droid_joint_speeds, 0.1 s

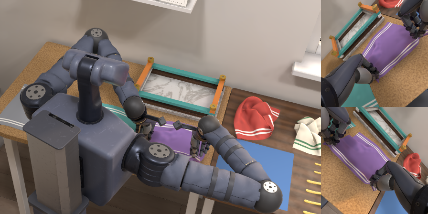R joints 78 76 -82 140 -108 68 -141, 369 -224 830, -20 -5 -98, 87 45 -20, 0, tips 14 41 125, 22 50 126, 4 50 126, -13 47 122, -27 49 109. L joints 100 6 -101 129 69 -90 129, 319 -45 830, -20 -6 -98, -98 -5 20, 0, tips 15 -41 125, 21 -52 126, 5 -51 126, -12 -47 122, -28 -49 109. Torso joints 562. Base. Camera -729 -630 2144, 65 33 -69, 52 -85 8

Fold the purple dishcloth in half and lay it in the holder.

[-0.13, 0.13, -0.07, 0.11, -0.17, -0.12, 0.02, 1.00, 0.000, 0.000, 0.000, 0.000, 0.000, 0.000, 0.000, 0.000, 0.000, 0.000, 0.000, 0.000, 0.000, 0.000, 0.000, -0.09, -0.14, -0.08, 0.02, -0.10, -0.04, 0.18, 1.00, 0.000, 0.000, 0.000, 0.000, 0.000, 0.000, 0.000, 0.000, 0.000, 0.000, 0.000, 0.000, 0.000, 0.000, 0.000, 0.000, 0.000, 0.000, 0.00]
